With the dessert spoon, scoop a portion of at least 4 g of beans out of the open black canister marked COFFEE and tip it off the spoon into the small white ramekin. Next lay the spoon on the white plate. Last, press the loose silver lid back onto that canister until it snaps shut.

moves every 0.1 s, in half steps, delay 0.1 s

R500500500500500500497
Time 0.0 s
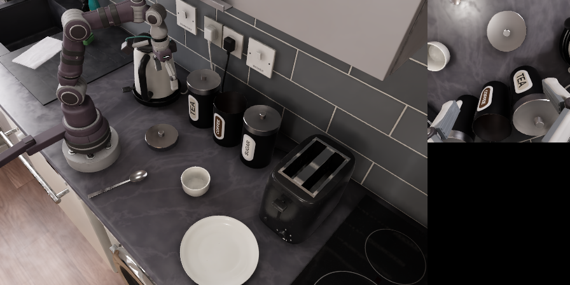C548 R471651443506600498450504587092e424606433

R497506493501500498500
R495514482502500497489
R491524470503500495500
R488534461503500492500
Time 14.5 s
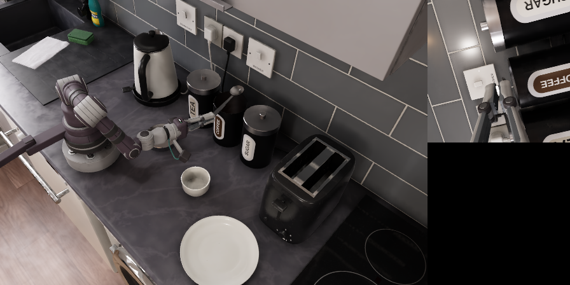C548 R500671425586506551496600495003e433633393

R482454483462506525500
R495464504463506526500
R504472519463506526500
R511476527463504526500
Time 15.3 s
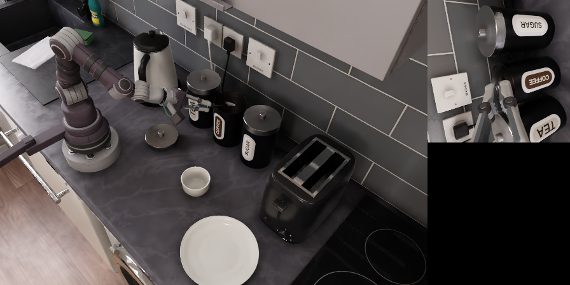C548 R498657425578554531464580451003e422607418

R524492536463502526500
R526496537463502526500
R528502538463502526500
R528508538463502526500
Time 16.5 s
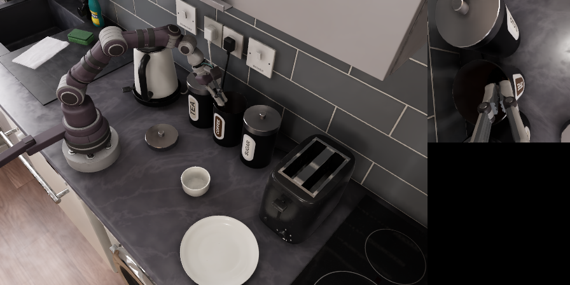C548 R509668441549587489442523422003e443617435

R506510509517500485500
R506508509519500486500
R504504505519500486500
R500496500520500485500
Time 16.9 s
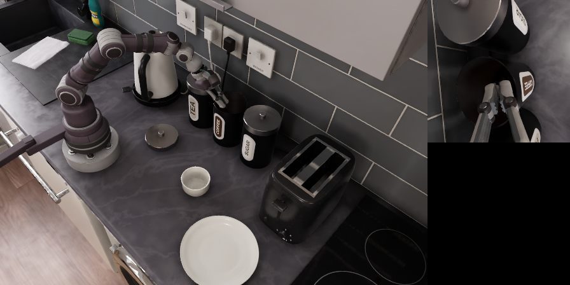C548 R510670443555584497444534425003e442616431

R498490496521500483500
R494486491524500482500
R490480483528500480500
R484476477529500478500
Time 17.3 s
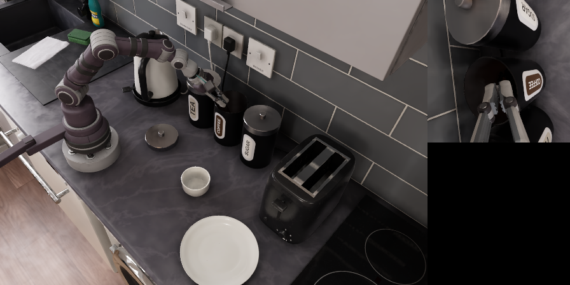C548 R510669442562578507448549430003e439614426

R477476470533500476500
R471478464535500473500
R470486463538500472500
R471494464538500472500
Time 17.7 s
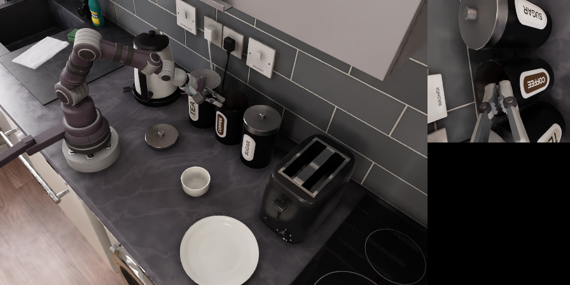C548 R506665437573566521456568441003e431610420

R475504466538500472500
R477512470538500472500
R480518472538500472500
R482522476536500471500
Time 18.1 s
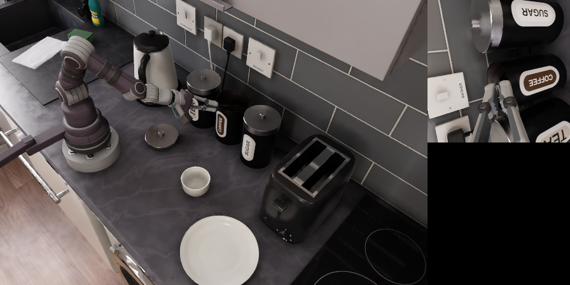C548 R501665431582546534469586459003e429612412

R485524480531500475500
R488524482526502479500
R492524487521500483500
R492522490519500486500
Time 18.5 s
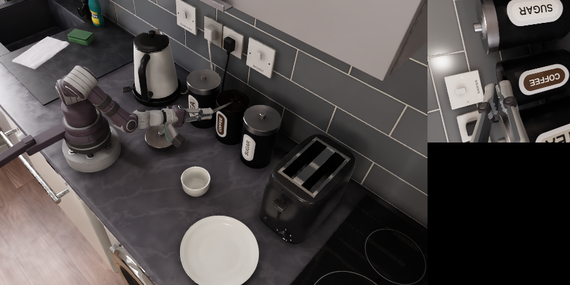C548 R499669427588525541483596477003e431622399

R492522490519500486500
R492520490518500488500
R493520488518500488500
R491518489516500487500
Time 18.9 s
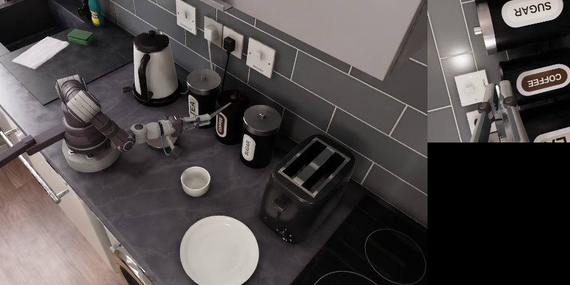C548 R497673425589513543491599489003e431633392

R492516487516500487500
R491516489516500487500
R491512489515500488500
R489510488514500490500
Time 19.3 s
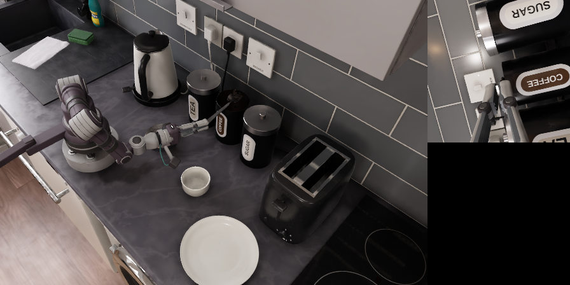C548 R496676423590501544499600499003e431643389

R489506488510500492500
R492504487509500494500
R496502492e487518494
hold
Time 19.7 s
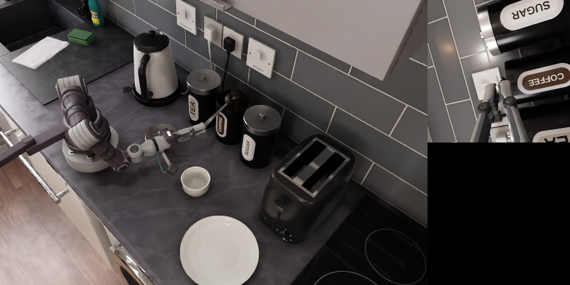C548 R494678421590494544504600506003e429649387

R500500500501500498500
hold
hold
hold
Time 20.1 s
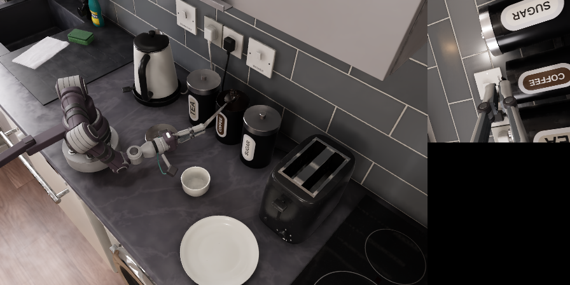C548 R494678421590491544506600508003e428650386

R497494498499500502500
R496490495499502502500
R491486489496502502500
R486484481496504502500
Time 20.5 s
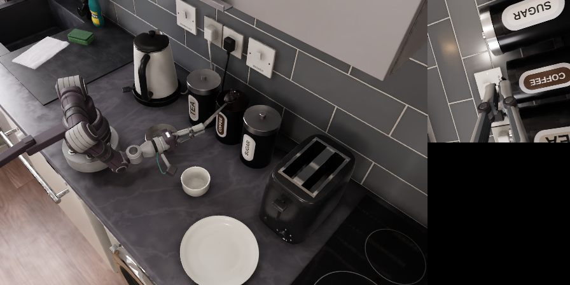C548 R493677420590492543505600507003e427649386

R478488471
R473492461499504502500
R469498450e455492489
R467500442499504502500e449494490
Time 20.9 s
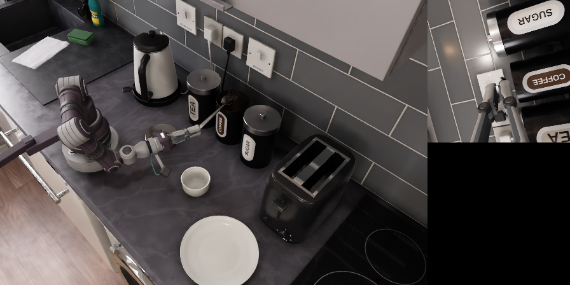C548 R491675417591494542504600505003e424645385

R463502437499504502500
R461502436499506502500
R460506437497506501500e450502495
R460510437497506501500e449508497
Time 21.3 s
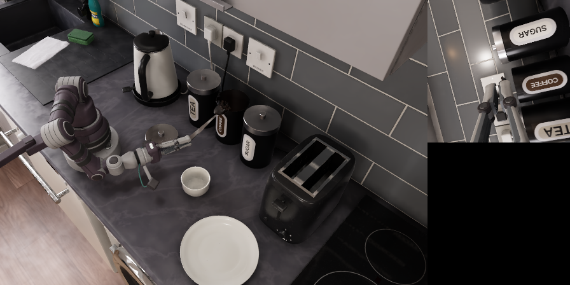C548 R484675405592496540503600504003e415644384

R459514439498508503500
R458518441498508503500
R457522445498510503500
R458526448497510505500
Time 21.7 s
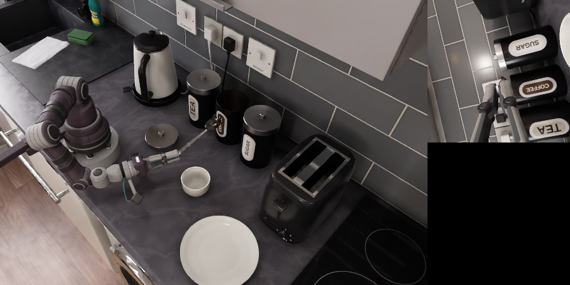C548 R476677394593498536502600502003e407646383

R459530451497510505500
R460530452497512505500
R459532453497512505500
R460534456496512507500
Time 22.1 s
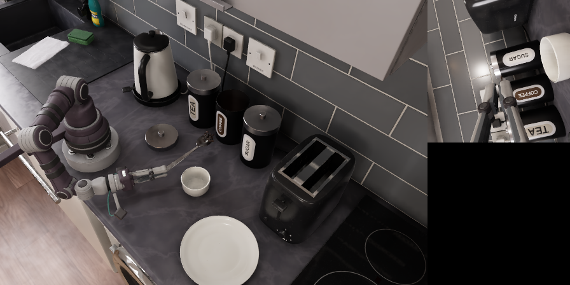C548 R469682385595501530499600500003e402649383

R461536462494512508500
R465534467493514510500
R468532472494514508500
R474528478496512507500
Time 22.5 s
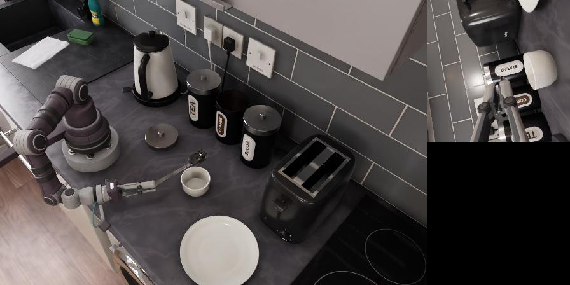C548 R462688378597506523494600497003e397653384

R478524483497508505500
R483520486497506505500
R488514489498506503500
R492510494
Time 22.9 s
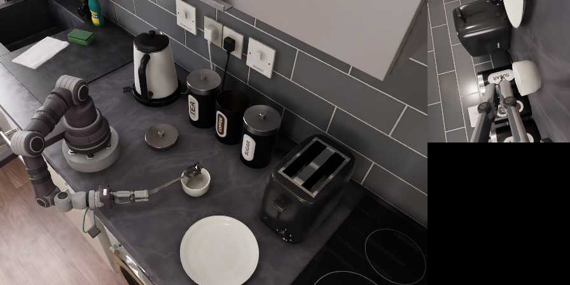C548 R458693374598510517490599495003e395655385

R497504498499502502500
hold
hold
hold
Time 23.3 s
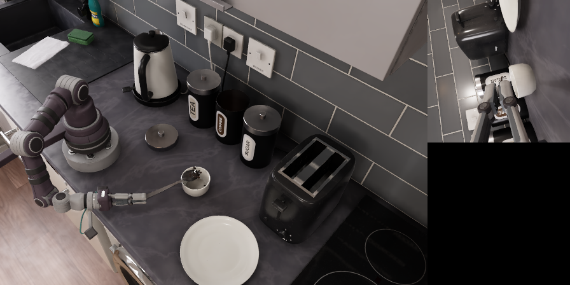C548 R457694374598512515489599494003e395655385

hold
hold
hold
R500496500497500505500
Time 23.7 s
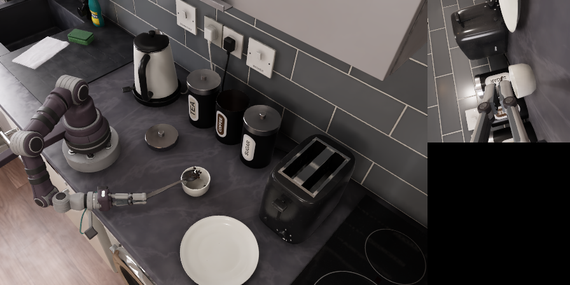C548 R457694374598512515489599494003e395655385

R502492501492500509500
R502484504486500517500
R504478505480500523500
R507468507476500529500
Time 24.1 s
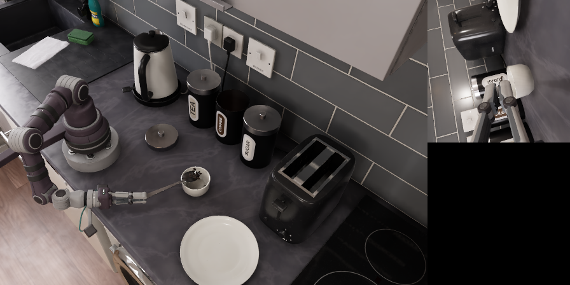C548 R457693374598516514485599491003e396650385

R513460509474500531500
R517452514473500533500
R520450516474498535500
R524448518474498535500
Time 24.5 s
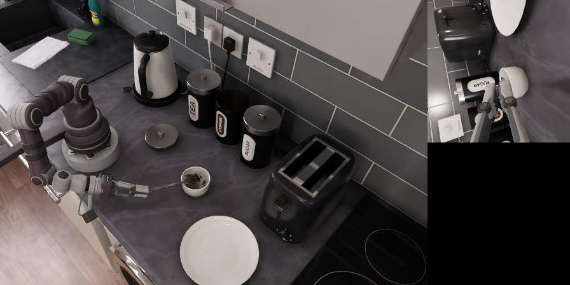C548 R459686375592537510466591476003e401632388

R527450518475498534500
R523460516479500527500
R517472511485500519500
R510484507
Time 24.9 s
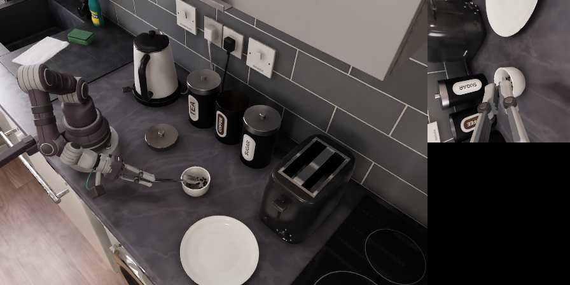C548 R463678378582557503448577462003e409616399

hold
R502498501499500502500
R500500500
hold
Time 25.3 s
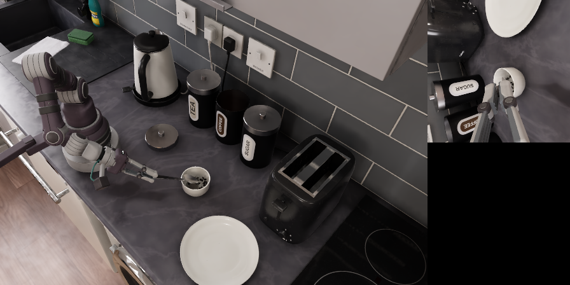C548 R464676379580561501445573460003e410613403

R500498500
R500486500
R503470499
R507444504503496499500
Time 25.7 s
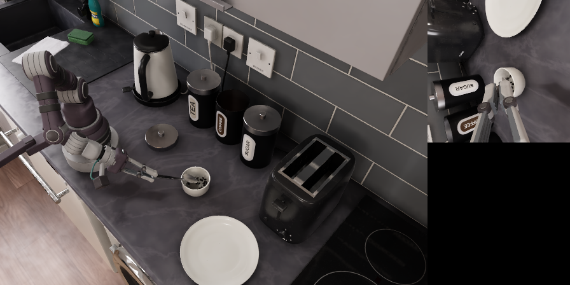C548 R464675379579561501444573460003e410612403

R515420513503494499500
R528406526504488498500
R540402537505482496500
R546402546508478496500
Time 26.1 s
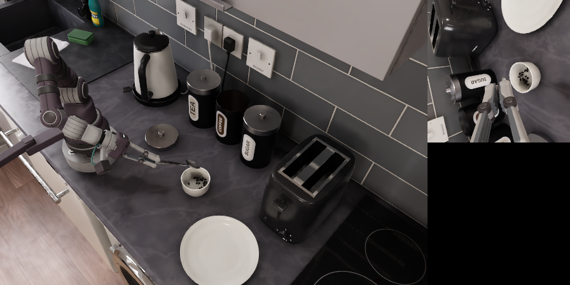C548 R468661382579561505447574458003e411608410

R550404551508478496500
R558418561509478494500
R563438571507478493500
R569468584508478491500
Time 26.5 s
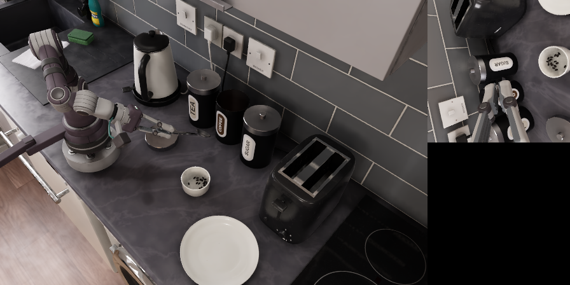C548 R475646390579559517453576456003e412607414

R570494593508478491500
R573512599508480491500
R573522599506482492500
R568526596506484492500
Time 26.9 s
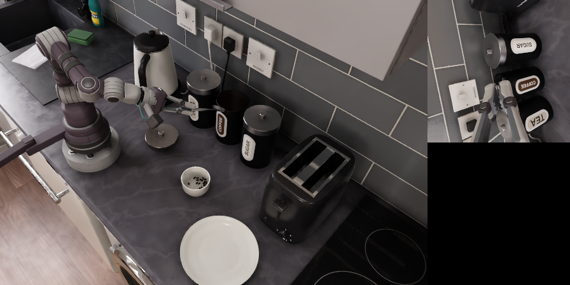C548 R489644408579553531464581453003e416607415

R559524588506484492500
R546520567504488493500
R532514546503492495500
R518508524
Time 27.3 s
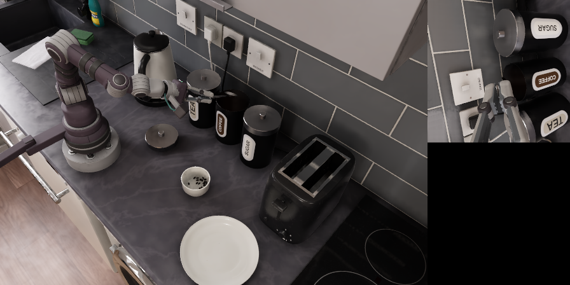C548 R499648422578549539471583453003e421608415

hold
hold
hold
R502506504496500502500
R507514507491500506500
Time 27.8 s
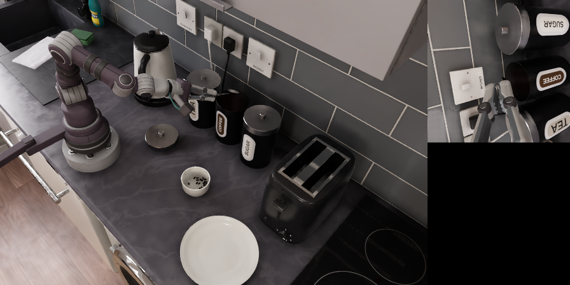C548 R501648424578548540472584453003e422609414

R514526514482500512500
R522534522473500518500
R524532528467500521500
R528524531461500522500
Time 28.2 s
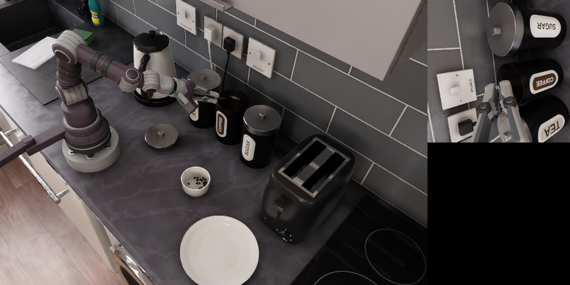C548 R503652426574557535467577445003e425609416

R527514532461500522500
R528508533461500522500
R530508534463500523500
R530514534463500523500
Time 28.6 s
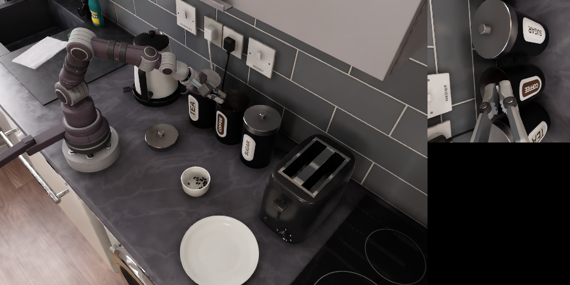C548 R508656432565573520458557429003e431610420

R530526534462500525500
R529536532463500523500
R526546529469500518500
R519550525478500512500
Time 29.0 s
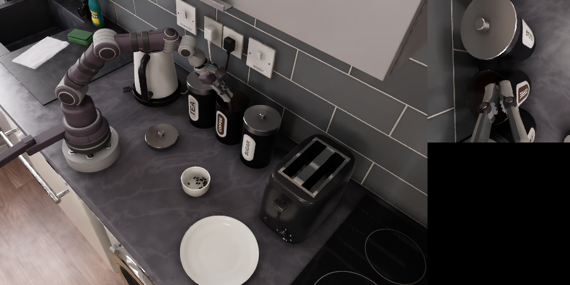C548 R513660437553585501451532419003e442616430

R512544518489500505500
R507536514501500498500
R505524511512500493500
R502516511516500491500
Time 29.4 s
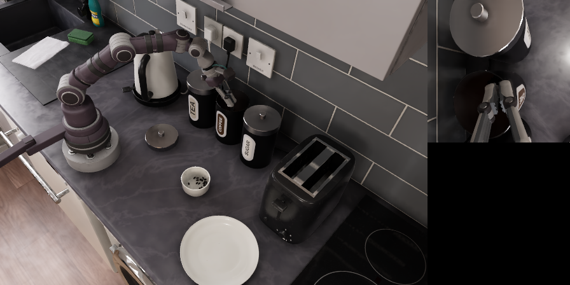C548 R516668441549587494450522416003e447622436

R501510510519500489500
R499508512519500489500
R495502511521500487500
R490494508521500487500
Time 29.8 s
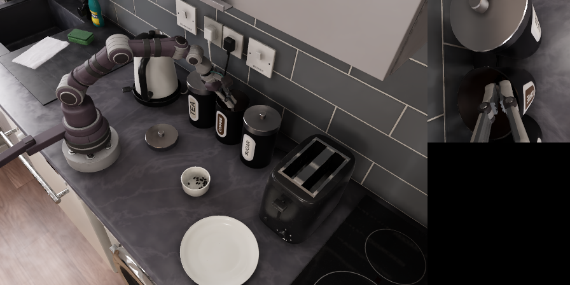C548 R516670443554584502452533419003e446620432

R488490504522500486500
R484488499523500487500
R481484492527500485500
R480478484529500481500
